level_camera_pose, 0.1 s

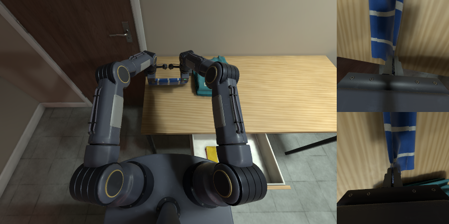R 99 719 656, -1 98 17, -2 -17 98, 3. L -105 720 652, 0 99 16, 2 16 -99, 3. Base. Head 0 60. Camera 1592, 0 87 49, 100 0 0
R525680414499598517498483598003 L474680413500599516502516401003 B500500500 E500500

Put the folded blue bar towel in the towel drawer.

R525678414499598517498483598000 L474678413500599516502516401000
